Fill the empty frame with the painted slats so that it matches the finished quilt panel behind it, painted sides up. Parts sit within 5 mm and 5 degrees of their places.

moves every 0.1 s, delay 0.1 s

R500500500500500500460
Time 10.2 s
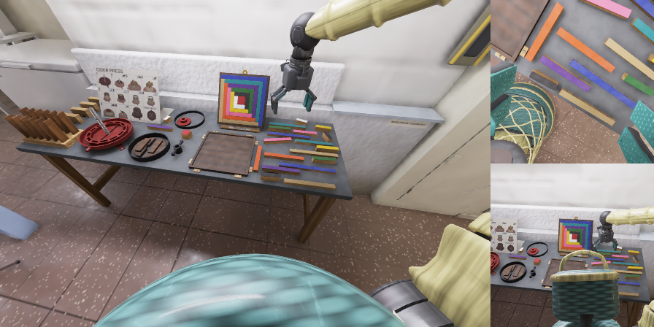C547 R543584396500600501599500513112e615482311

R504505499500498500460
R510514497500496500460
R516522496500491500460
R519525495500485500462
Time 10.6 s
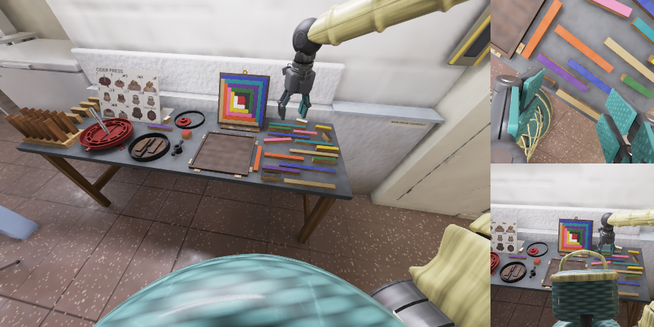C547 R547589395500600501598500520057e618485311

R519526495500482500500e524520503
R519526495500481500500e524522503
R519526496500481500500e523521502
R520526495500481500500e522520501
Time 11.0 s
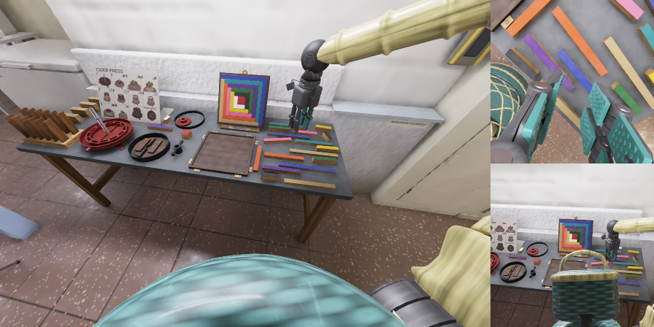C547 R555599394500600500590500544031e626492312

R519526495500481500500e521520500
R519526495500481500500e520521500
R519527495500481499500e519520500
R518527495500481499500
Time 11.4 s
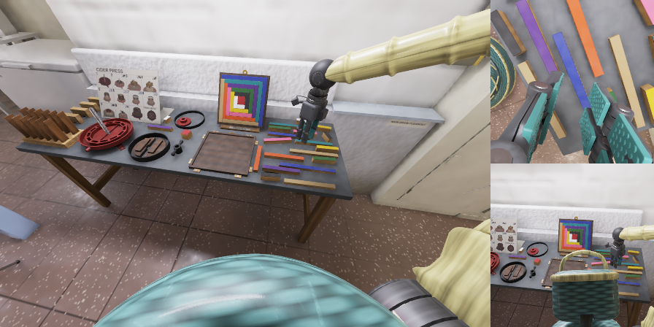C547 R564613392500600500571500570031e637503312

R517528495500481500500
R515529496500482500500
R514529496500482500500e513521502
R512531496500481500500e512522504
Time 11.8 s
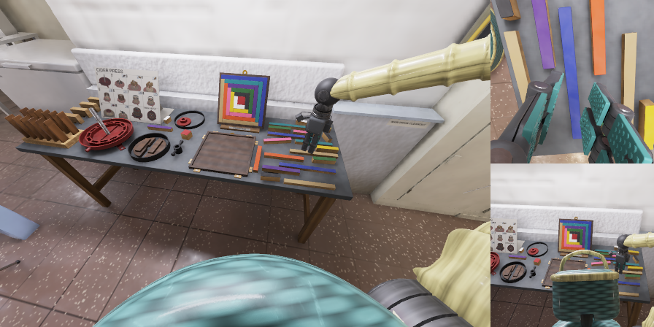C547 R571626390500600500548500588031e644512313

R510531497500481500500e509520506
R507531498500481500500e505517508
R504528499500485500500e503515508
R502522499501491500500e501512507
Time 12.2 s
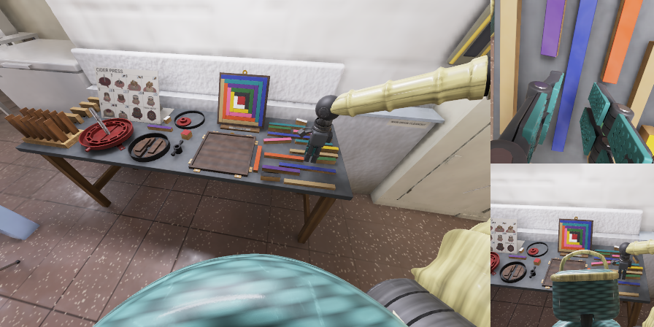C547 R575639389500600500523500597031e647520316

R500513499501496500500
R499505499
hold
hold
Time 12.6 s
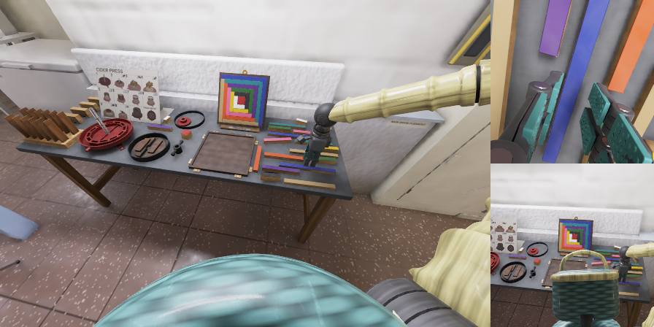C547 R575643389500600500519500598031e647521317

R500501500
R500508500
R500515499
R499517499
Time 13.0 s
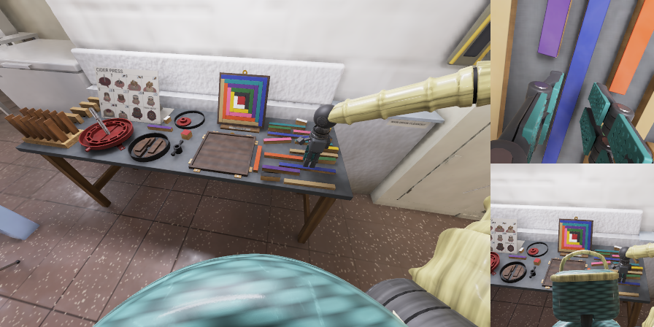C547 R575646389500600500520500598031e646522318

R499516500
R499514500e500508506
R500512499
hold
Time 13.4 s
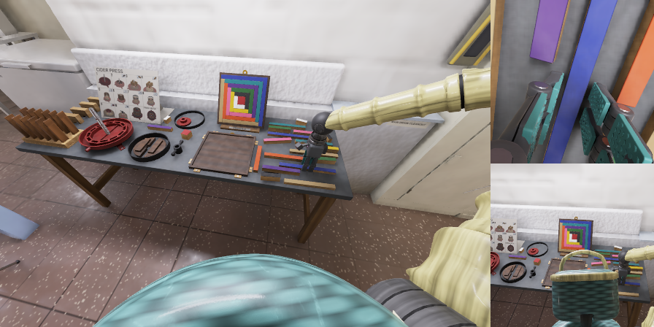C547 R575653389500600500520500598031e645525321

R500502500
R499499500
R499499500500499500496
hold
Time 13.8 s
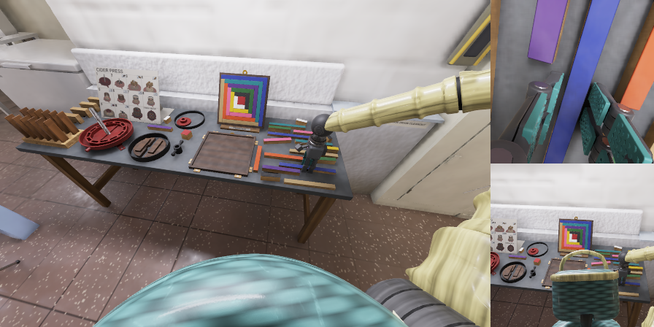C547 R575654389500600500519500598031e645525322

hold
hold
R500500500500501500488
hold
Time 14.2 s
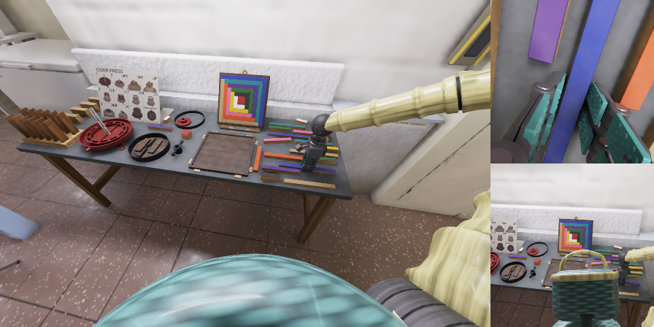C547 R575654389500600500519500598021e645525322

R500500499500500500500
hold
R499493500500501500492
R497482501500504500500
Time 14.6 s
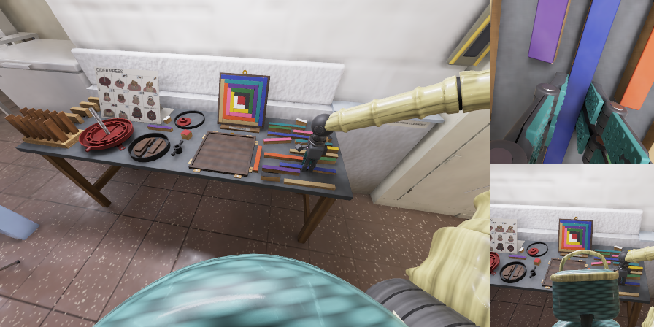C547 R575653389500600500520500598021e645525321

R491474502500509500500
R483472505500515500500e489484501
R475476508500518499500e481484509
R470483510499519499500
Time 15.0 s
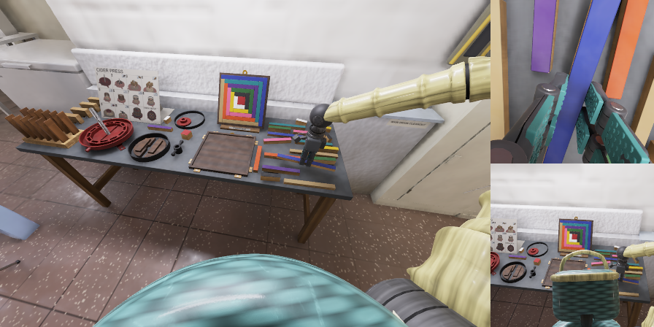C547 R568642391500600501539499592021e640518322

R467489511500519500500
R466493512500519500500
R465495512500519500500e466489521
R464497511500519500500e467492520
